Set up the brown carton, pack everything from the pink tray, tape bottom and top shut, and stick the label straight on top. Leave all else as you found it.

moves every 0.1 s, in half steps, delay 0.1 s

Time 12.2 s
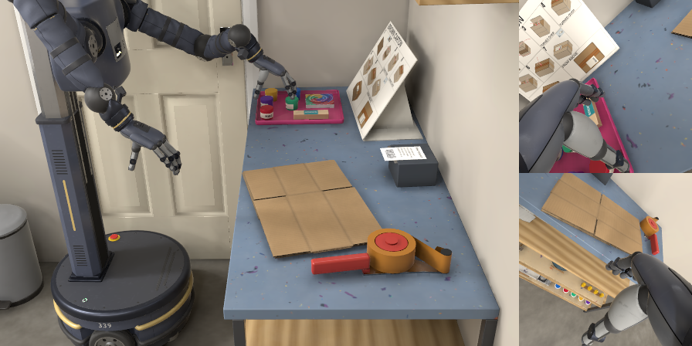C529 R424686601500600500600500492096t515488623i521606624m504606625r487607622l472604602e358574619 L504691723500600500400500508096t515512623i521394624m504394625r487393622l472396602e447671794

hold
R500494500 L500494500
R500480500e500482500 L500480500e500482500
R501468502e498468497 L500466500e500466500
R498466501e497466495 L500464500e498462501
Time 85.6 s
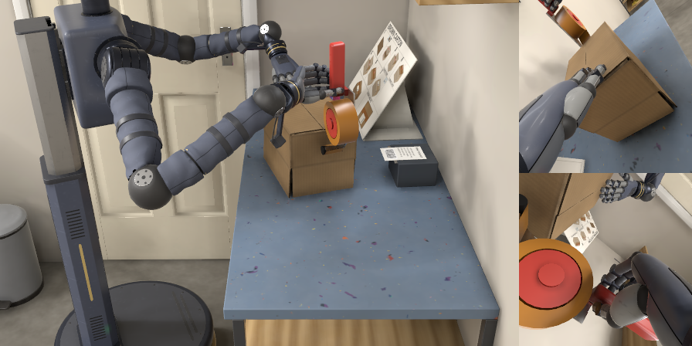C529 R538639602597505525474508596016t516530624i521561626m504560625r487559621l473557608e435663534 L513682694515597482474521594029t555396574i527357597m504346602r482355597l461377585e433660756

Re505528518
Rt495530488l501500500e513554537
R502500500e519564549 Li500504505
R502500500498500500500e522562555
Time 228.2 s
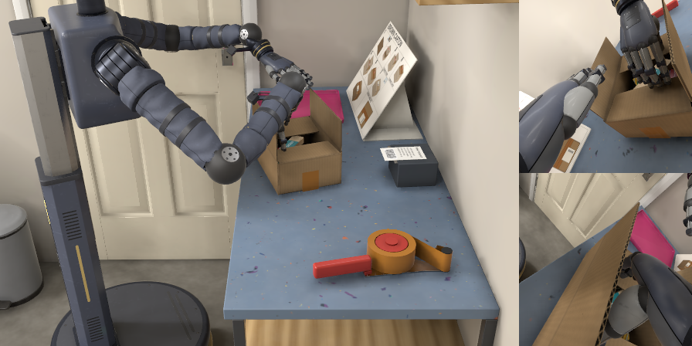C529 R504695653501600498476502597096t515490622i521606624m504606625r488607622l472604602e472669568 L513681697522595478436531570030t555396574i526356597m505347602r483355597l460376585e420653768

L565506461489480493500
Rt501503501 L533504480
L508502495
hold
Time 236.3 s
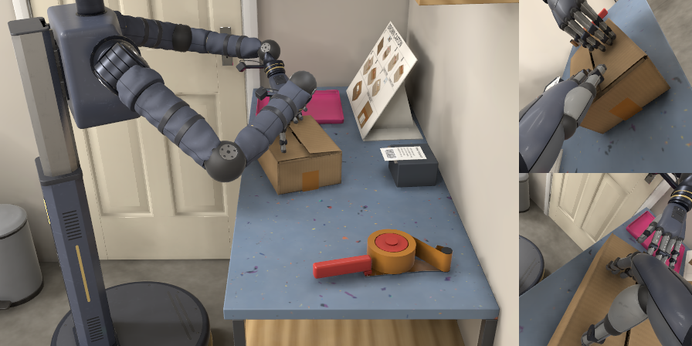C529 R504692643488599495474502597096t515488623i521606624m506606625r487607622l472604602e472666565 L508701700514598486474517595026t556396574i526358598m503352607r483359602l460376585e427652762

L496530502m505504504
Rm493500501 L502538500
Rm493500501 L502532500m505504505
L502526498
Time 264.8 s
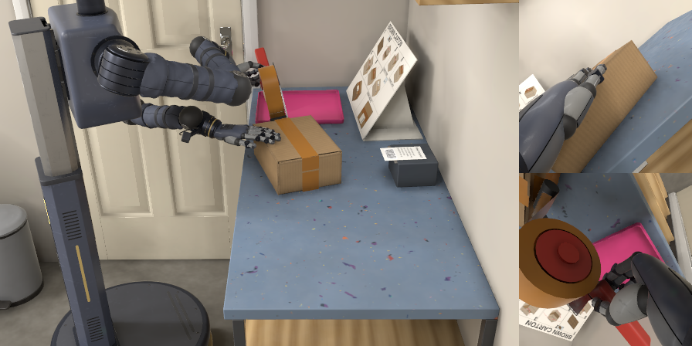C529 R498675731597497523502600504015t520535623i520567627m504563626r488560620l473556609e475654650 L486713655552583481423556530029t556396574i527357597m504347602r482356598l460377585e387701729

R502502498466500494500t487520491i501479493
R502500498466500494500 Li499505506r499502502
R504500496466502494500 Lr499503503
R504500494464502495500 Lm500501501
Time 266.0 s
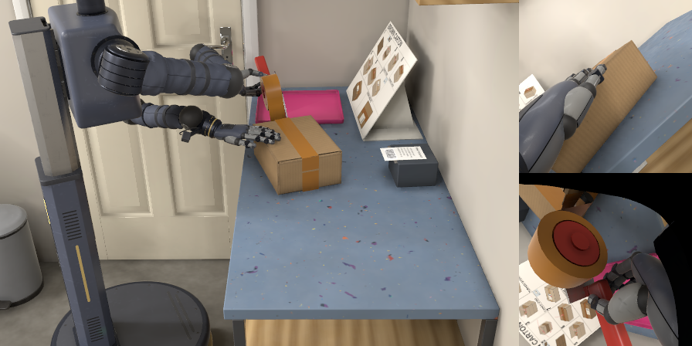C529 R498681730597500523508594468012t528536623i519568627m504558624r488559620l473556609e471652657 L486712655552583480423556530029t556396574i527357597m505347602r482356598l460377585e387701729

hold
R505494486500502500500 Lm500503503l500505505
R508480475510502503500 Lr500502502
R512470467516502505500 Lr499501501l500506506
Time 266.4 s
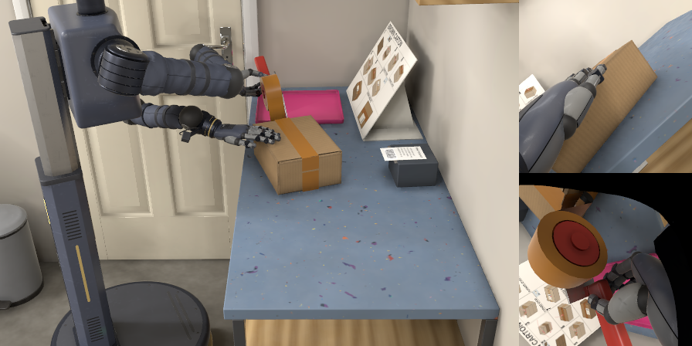C529 R498680729597500522507595471012t528536623i519568627m504558624r488559620l473556609e473652654 L486712655552583481423556530029t556396574i527357597m505348602r482355598l460377585e388701729

R513468463518500505500 Li498505506
R513470461520502505500e535488455 Lm500503504r500502502
R511474463520502505500e537476457 Lr500502502l500506506
R512476465520502505500e537470455 Li499504505
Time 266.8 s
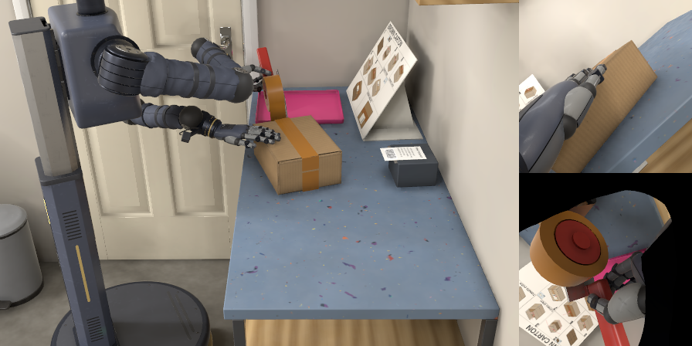C529 R499674723597500523503599487012t529536623i519568627m504558624r488559620l473556609e479651647 L486712655552583481423556530029t556396574i527356597m504348602r482355598l460377585e387701729

R512478465522502504500e531478456 Lm500501502
R512478465524502504500e525492452 Li499505505m500501501l500506507
R511482463523502506500e520504448
R510488469516502505500e515506459 Lm500500501l500506506
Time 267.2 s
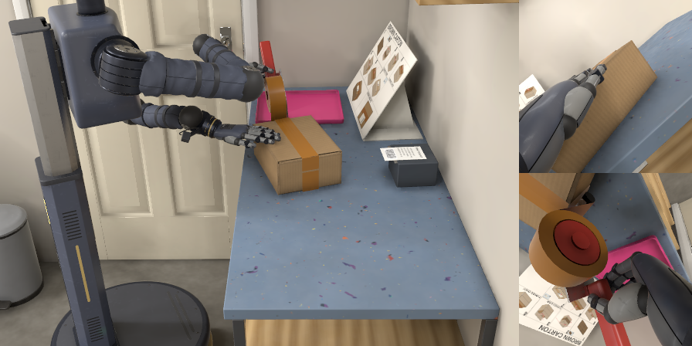C529 R501669717597500523498600507012t528536623i519568627m504558624r488559620l473556609e485648637 L486712655552583480423556530029t556396574i527356597m504347603r482355598l460377585e387701729

Re507502479 Li499505504m500501501l500505506
Li499506505
R504500496i502477492m501499500 Lm500501501
Li499507506
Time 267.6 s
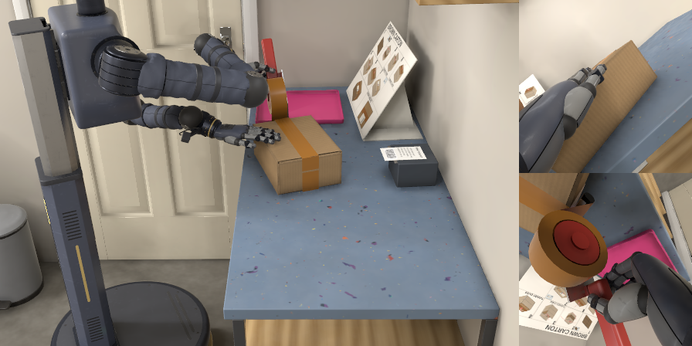C529 R502667714597501522495599516012t529536623i519568627m504558624r488559620l473556609e487649632 L486712655552583481423556530029t556396574i527357596m504347602r482355598l460377585e387702729

R499498512508500499500 Ll500506506
R493496543530498500500 Li499506506l500505505
R486482563542496501500 Ll500506505
R485462565542496503500t482519491i500477493m500495498 Lr501501501l500505504
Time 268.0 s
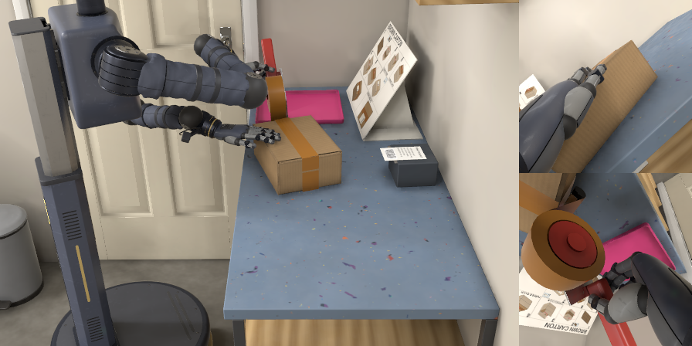C529 R501667718597499523495596527014t525536623i521569627m505561626r488559620l473556609e486651633 L486712655552583481423556530029t556396574i526357596m504347602r482355598l460377586e387702729

R489436545534496504500i498476492m500491496 Li499505506l500506505
R497414510525498506500
R508408467521500507500 Ll500506506
R521424422521500511500 Li499506507
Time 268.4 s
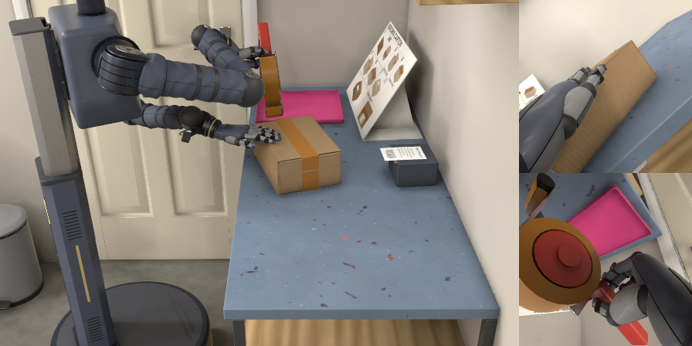C529 R499652726597496524490584553016t519534623i522566627m505563626r488561621l473557609e487648634 L486713655552583481423556530029t556396574i526357596m504347602r482355597l460377585e388702729

R527436398523502512500
R528440390523502512500
R528448390525502510500 Li500505506
R530462386525502508500 Ll501506507
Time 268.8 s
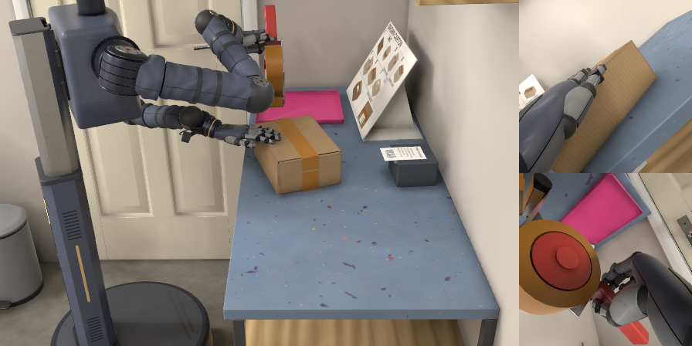C529 R504638705597501523483573567016t518533623i522566626m505563626r488561621l472557609e492649612 L486713655552583481423556530029t556396574i526357597m504347602r482355597l460377585e387702729

R532478381527502508500 Lm500501501
R532488379527502508500 Lr500502502
R523496404520500505500 Ll500506506
R511498453510500501500
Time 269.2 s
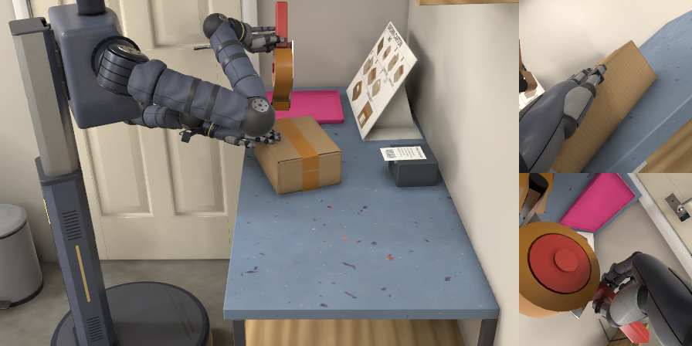C529 R510634680597503523480557580016t518533623i522565626m505562626r488561621l472557609e487652582 L486713655552583481423556530029t556396574i527356597m504347602r482355597l460377585e387702730

Lr500502503
Rt490523491m500493498l502499499
Lr501501502
hold
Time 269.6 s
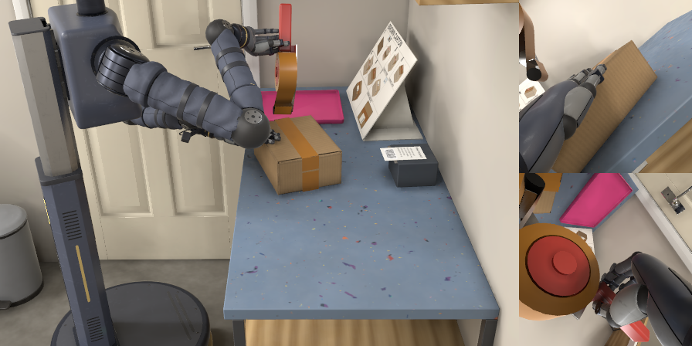C529 R511634677597503523479554581016t517532624i522564626m505562626r488561621l473557609e487653580 L486713655552583480423556530029t556396574i527356597m504347602r482355598l460377585e387702729

Li500505505r500501501
R502500500l501501500
R502500500 Li500504504
Li500505505
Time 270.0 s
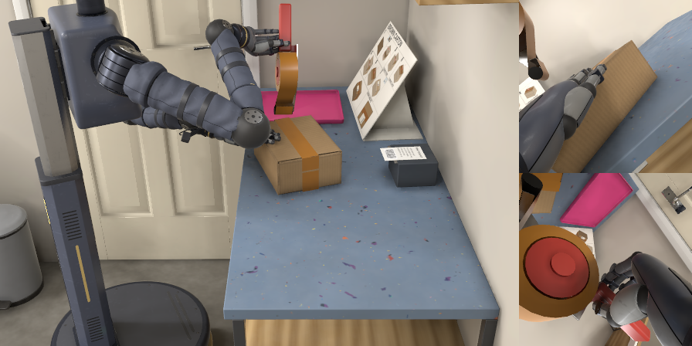C529 R511634677597503523479554581016t517532624i522564626m505562626r488560620l473558609e487653580 L486713655552583481423556530029t556396574i527356597m504347602r482355597l460377585e387702729

Ll500506507
hold
R510498497498504498500t490526489m500492497r500498499l502500500 L500516502r500502502
R545500481497522492500t490527489i498479492r500497499 L500496502l500505506
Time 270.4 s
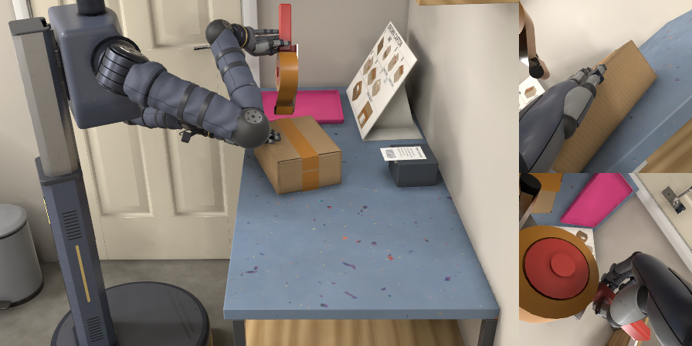C529 R511634676597503523479554581016t517532624i522564626m505562626r488561620l473559609e487653580 L486713655552583481423556530029t556396574i527356596m504347602r482355597l460377585e387702729

R581500458495540484500 L498472506503498510500
R596496435496550478500 L496444532505498510500i499504504m500500499
R590490417502554474500t490527488i500478491l500500499 L494420559509498511500i500499499r500499499l500500499
R577488402506552472500 L499414574513504517500i500496496m500499499l500497496
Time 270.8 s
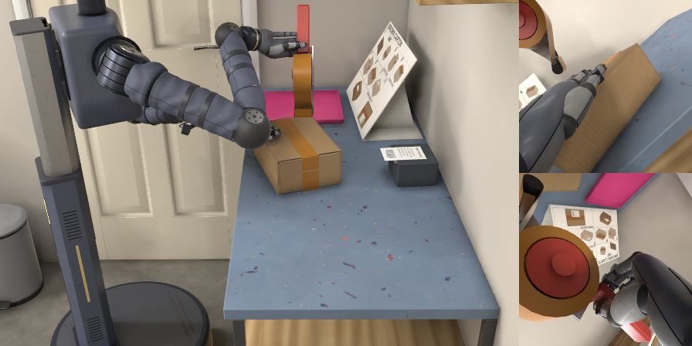C529 R528633665599491493511556582016t516532624i520564626m505562626r488560620l475559609e486654579 L485704660548586484419551530026t556396574i527361602m504348603r482357599l460382591e393699735

R567488395508550471500 L510418578514514521500l500496495
R562490387512548471500t491527488i498480492l499501500 L524430585514524523500i500497497r500499499
R558492386514546471500 L535440592514528525500l499496495
R552494384516542471500 L535440596514530527500
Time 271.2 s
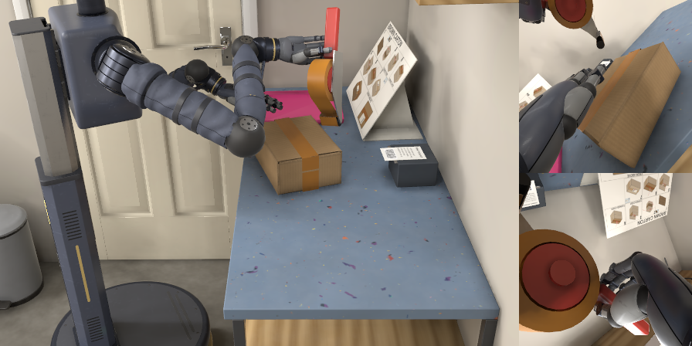C529 R541631644589475461546544577016t514531624i523562626m505562626r487562621l474560608e483655573 L487690675535593488417537542029t556396574i527357598m504346602r482355598l461380589e404688748

R548494382518540471500e475500460 L527436592514530527500
R543498379518540473500e477498464 L514424581512528527500
R541500377520538473500r501494498l499501501e480498469 L503418566510524525500
R537506375522536474500t494528489l497501501e482498473 L497444538505516516500
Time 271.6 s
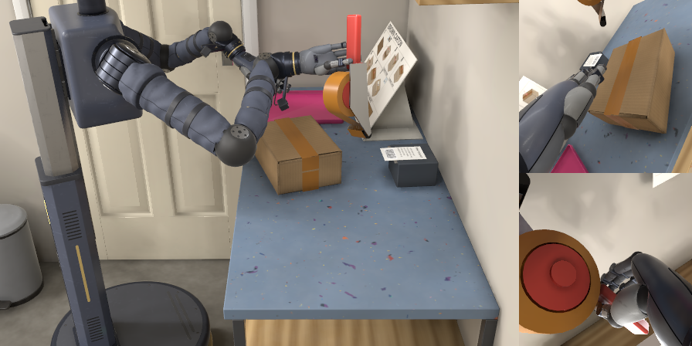C529 R553630614562466430578519560016t513531624i523562625m505562626r487562621l473561608e476656562 L491674697512599493424513564029t556396574i527356597m504347602r482355597l460380588e417662765

R535508375524536474500e484500479 L497480512
R533514377524534474500l499498500e487502483
R531518377524532474500
R531524377526530476500t497529488i498484494l501497499
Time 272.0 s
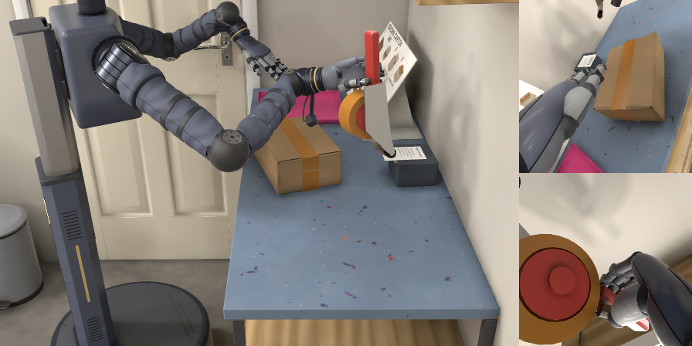C529 R560633587535472411592493539016t512529625i523560625m505561626r488562621l471561609e473656558 L491669700507600494427509568029t556396574i527356597m504347602r482355597l460380588e418660766

R529530378529528478500
R526536380531524480500
R524540382533522480500
R522548384535520483500t498530488l502499500e500498498
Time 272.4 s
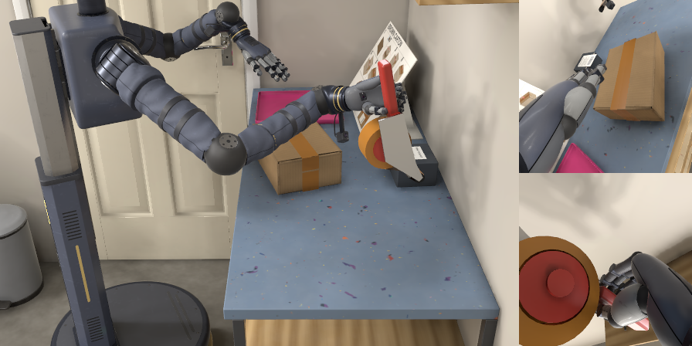C529 R566641560513489401594471516016t512529624i522559625m505561626r488562621l471560609e472658558 L491669700507600494427509567029t556396574i527356597m504347602r482355597l460380588e418660766

R520556388537516487500
R519564394540512493500
R515572403540506499500t499531488i498485494
R512572419539498507500
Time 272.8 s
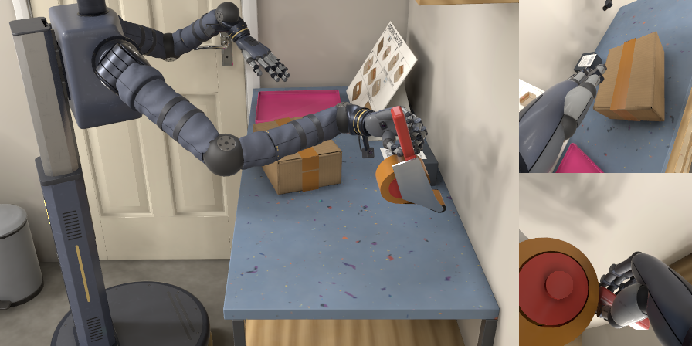C529 R571655536501516401593463495016t512529625i522559625m505561626r488562621l472560609e472658557 L491669700507600494427509567029t556396574i527356597m504347602r482355597l460380588e418660766

R508566439535492514500
R504540470523492508500t500531488l502499500
R499512492510496503500
hold
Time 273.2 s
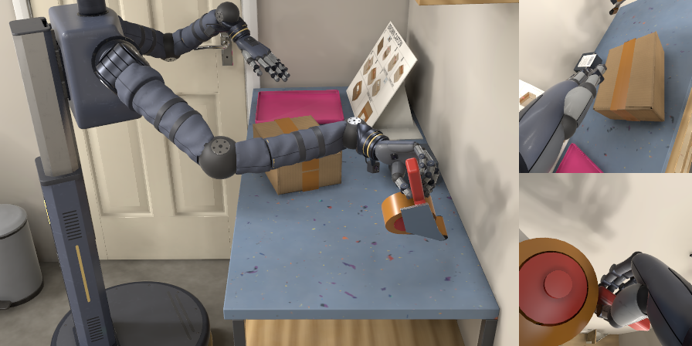C529 R572667525502534406595470491016t513529625i522559625m505561626r488561621l473560609e470657554 L491669699507600494427509567029t556396574i527356597m504347602r482355597l460380588e418660766

hold
Rt501531488r501494498
hold
hold
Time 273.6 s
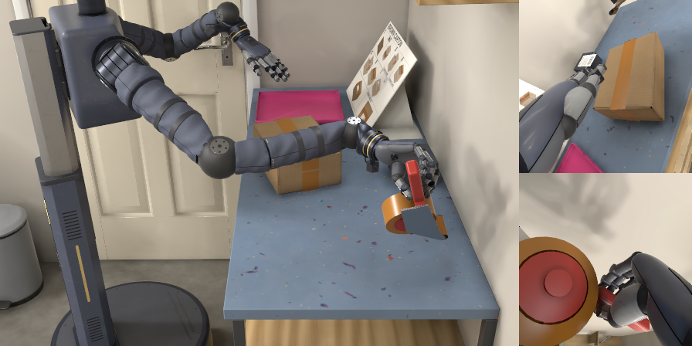C529 R572667525502535406595470491017t513529625i522559625m505561626r488561621l473559609e469657554 L491669700507600494427509567029t556396574i527356597m504347602r482355597l460380588e418660766

R496496504502500500500 L496498502
hold
Rt501532488m499495499r500496499
R498496502
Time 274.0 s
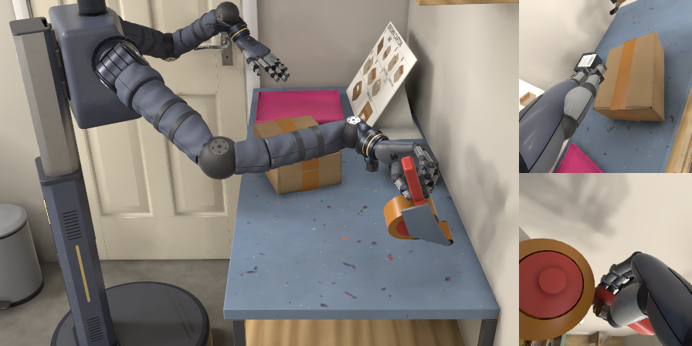C529 R572667526503536407595471491016t514528625i522560625m505560625r489559620l474559609e469657554 L491669700507600494427509567029t556396574i527356597m504347602r482355597l460380588e418660766

hold
R496504500504498502500
R491528491517498509500
R485548483529500512500 L498498500
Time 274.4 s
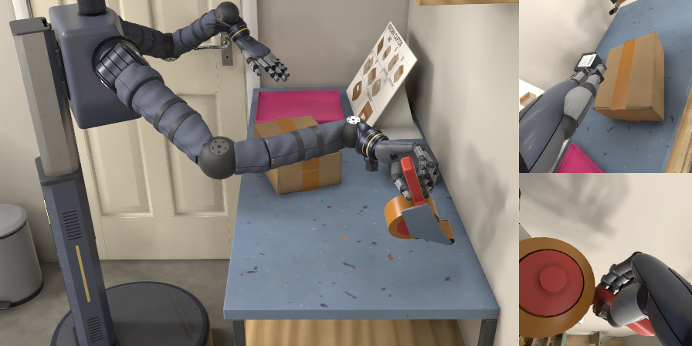C529 R572668526503537407595471491016t515529625i522560625m504560626r488559620l474559609e469657554 L491669700507600494427509567029t556396574i527356597m504347602r482355597l460380588e418660766

R481552483531504508500m501495498r500496498l497500500
R479544485528512502500l499500500
R475536490526520494500
R473532494523526490500
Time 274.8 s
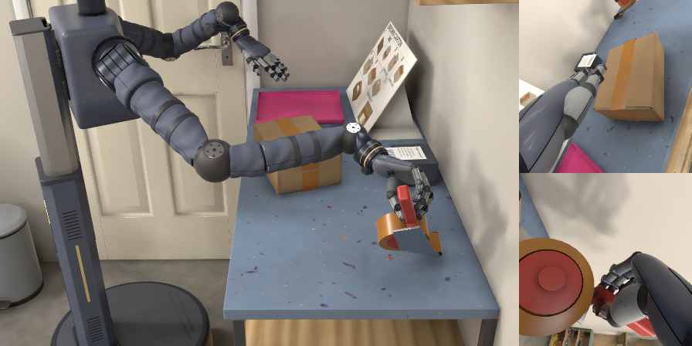C529 R568679522497555416596480483016t515529625i522560625m505560625r488559619l472559609e467658552 L491669699507600494427509567029t556396574i527356597m504347602r482355597l460380588e418660766

R474530496523528488500t501532487r500498499l500499500e501508508
R474526498523528486500e500506506
R474524500521528484500
R474526500521526484500
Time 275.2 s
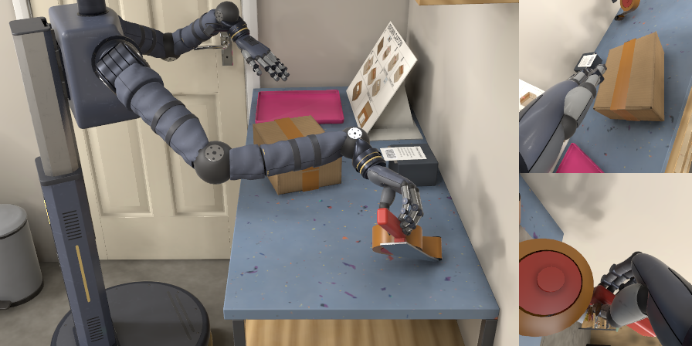C529 R562688521486571431588476458016t515529625i522560625m505560625r488559619l473559609e467661554 L491669700507600494427509567029t556396574i527356597m504347602r482355597l460380588e418660766

R474526502521526486500t502531487l499499500
R474524504521526486500
R476524506523526486500
R478524508523526486500
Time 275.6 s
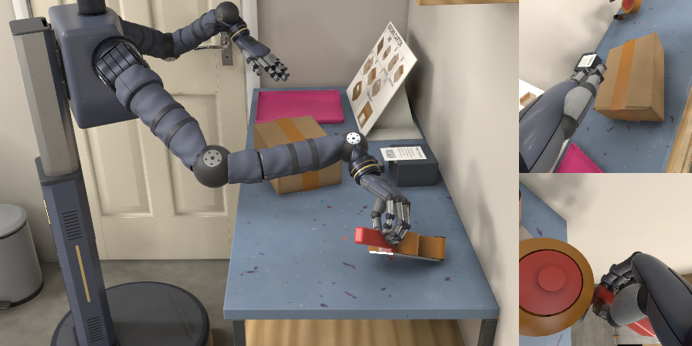C529 R556694522482582446575475438016t515529625i522560625m505560625r488559619l472558609e465664555 L491669700507600494427509567029t556396574i527356597m504347602r482355597l460380588e418660766

R479524510523526486500i498483493r500498500l500498500
R481524509525526486500
R481526509525526488500
R479526510525526488500
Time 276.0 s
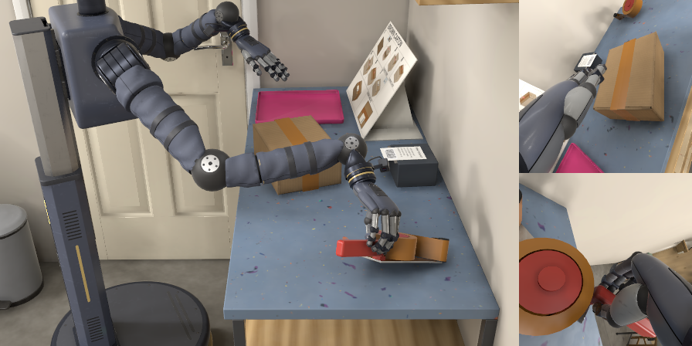C529 R552700524483592465559481421016t515529625i520560625m505560625r488559619l472557609e465667557 L491669700507600494427509567029t556396574i527356597m504347602r482355597l460380588e418660766

R479524512523526486500
R481524511523526486500
R483528513525524484500
R485528513525524484500
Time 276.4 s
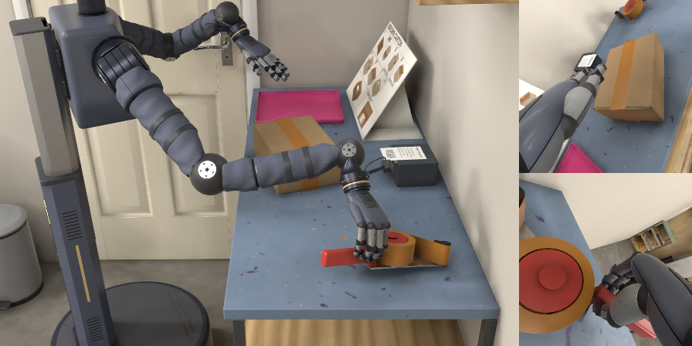C529 R548706527486597483544490411016t515529625i520561625m505560625r488559620l472557609e463670558 L491669700507600494427509567029t556396574i527356597m504347602r482355597l460380588e418660766

R485530515525522484500r501497499l502499499
R489524513521520486500
R493514509514512493500
hold
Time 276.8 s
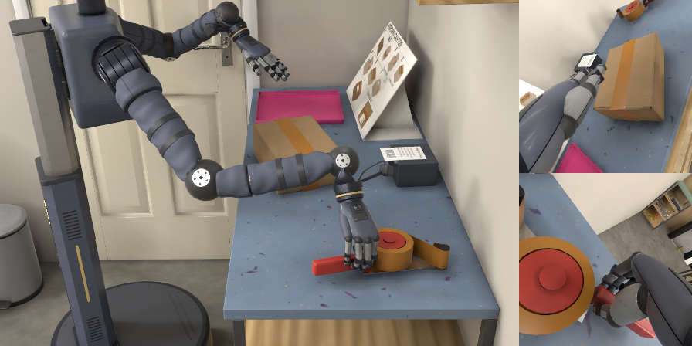C529 R546713531496600502528503404016t515529625i520561625m505560625r489559620l473557609e460674559 L491669700507600494427509567029t556396574i527356597m504347602r482355597l460380588e418660766

hold
R500500500498500500500t501528490i500485494r500498499l501500500
Rt500513497i500493498m500498500r500499500l501500500
Rt500499500i500501500m500501500r500501500l500501500
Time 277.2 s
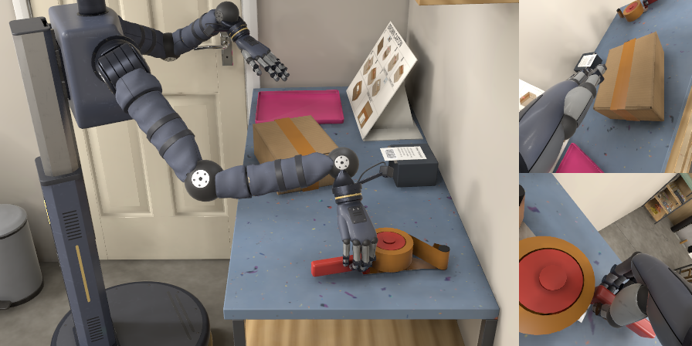C529 R546714531497600503526504404016t515529625i520561625m505560625r489559620l473557609e460674560 L491669700507600494427509567029t556396574i527356597m504347602r482355597l460380588e418660766

Rt500498500i500502500m500502500r500502500l500501500
R498498502t500498500i500503500m500503500r500503500l499503500
Rt500497500i500504500m500504500r500504500l500504500
Rt500493500i500509500m500509500r500511501l500514500
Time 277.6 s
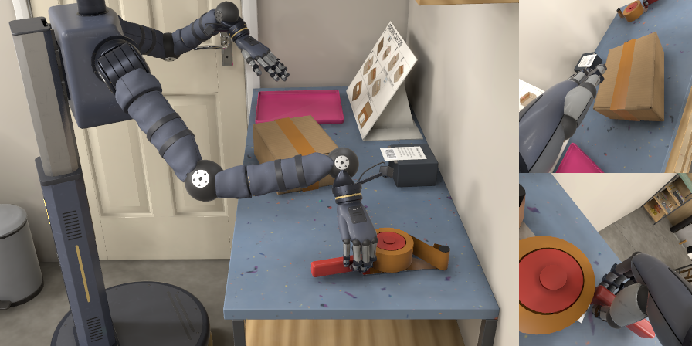C529 R546714531497600503526504404021t515526625i520563625m505562626r489561620l473559609e460674560 L490669700507600494427509567029t556396574i527356597m504347602r482355597l460380588e418660766

Rt500486499i500516500m500516500r500515502l499516501
R500500500t500484499i501518500r499520502l500520501
Rt500489500m500513500r499513501l500515500
Rt500495500r499508500
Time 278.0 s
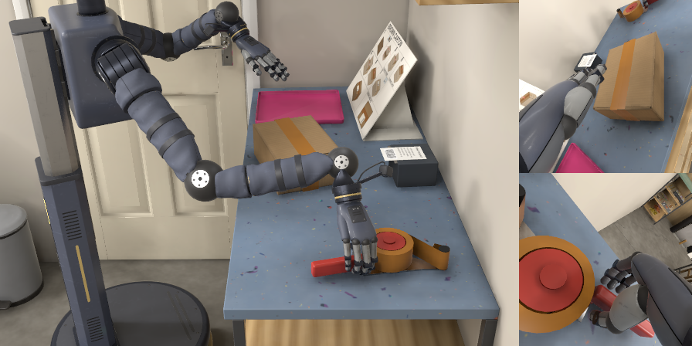C529 R546714531497600503526504404048t515514624i520578626m505577626r488577622l472576610e460674560 L490669700507600494427509567029t556396574i527356597m504347602r482355597l460380588e418660766

Rl500505499
hold
hold
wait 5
R500492500
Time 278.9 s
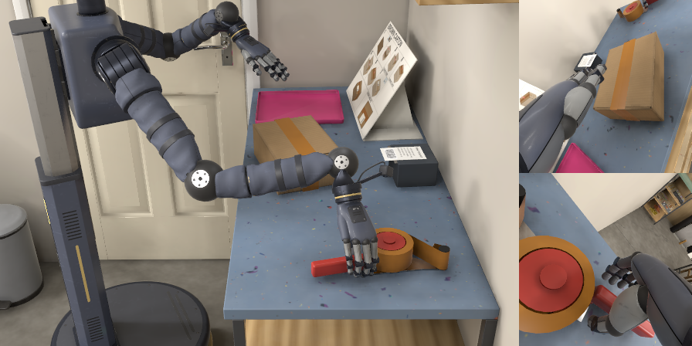C529 R546713531497600503526504404060t515509624i521584625m505584626r488585622l472587609e460674560 L490669700507600494427509567029t556396574i527356597m504347602r482355597l460380588e418660766

R500480500
R500458500
R498436502e505480484
R496438528500482498500m499501500
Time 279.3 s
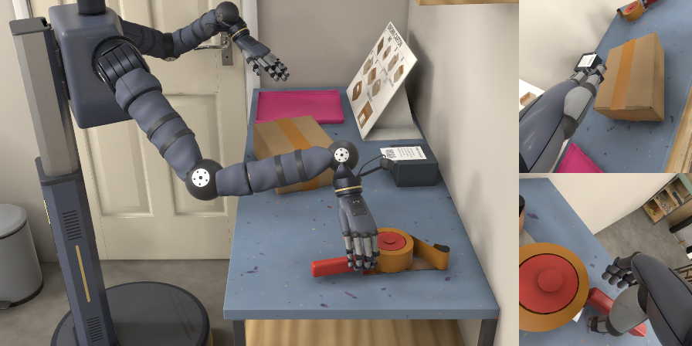C529 R546705531497600503526503404060t515509624i521584625m505584626r487585622l472587609e461672558 L490669700507600494427509567029t556396574i527356597m504347602r482355597l460380588e418660766

R491458569498456496500
R485472595498440494500
R485474601498438494500
R485474601498438496500
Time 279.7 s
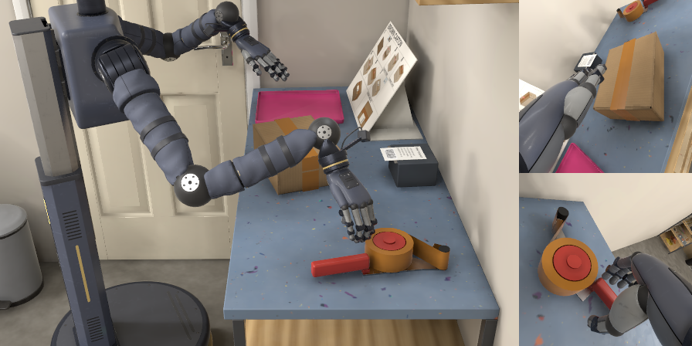C529 R543697549500600500560500420060t515509624i521584625m504585626r487585622l472587609e452676554 L490669700507600494427509567029t556396574i527356597m504347602r482355597l460380588e418660766

R485474601498436496500e471504484
R487474601498436494500e475500484
R487476601498438494500e483498487
R485478603498438494500
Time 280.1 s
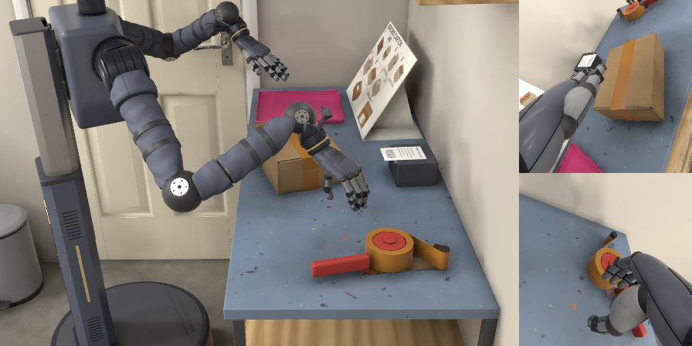C529 R540692570505600498590495456060t515509624i521584625m504585626r487585622l472587609e447676551 L490669700507600494427509567029t556396574i527356597m504347602r482355597l460380588e418660766

R485478601498438494500
R491484571500454494500
R496492530
R500498506502496500500
